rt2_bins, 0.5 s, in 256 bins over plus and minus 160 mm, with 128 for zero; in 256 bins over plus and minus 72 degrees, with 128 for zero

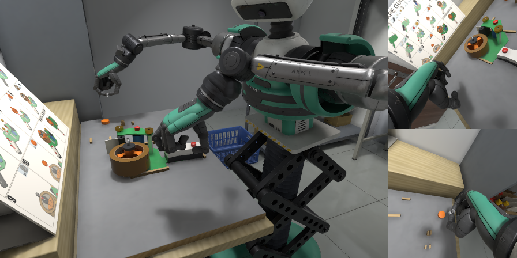R 558 -351 130, 8 15 -99, 91 -41 1, 3, tips 17 33 106, 18 59 108, 7 44 67, -10 41 60, -21 40 54. L 442 199 153, 1 0 -100, -92 39 -1, 26, tips 16 -19 107, 17 -75 107, 7 -44 74, -10 -41 66, -21 -39 59. Base. Camera 587 643 440, -33 -84 -43, -93 36 -1

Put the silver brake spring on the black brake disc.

0 121 219 131 128 128 152 255 128 128 128 128 128 128 128 128 129 128 128 128 128 128 128 128 128 128 128 128 128 185 128 128 128 128 128 128 128 128 128 128 128 128 128 128 128 128 128 128
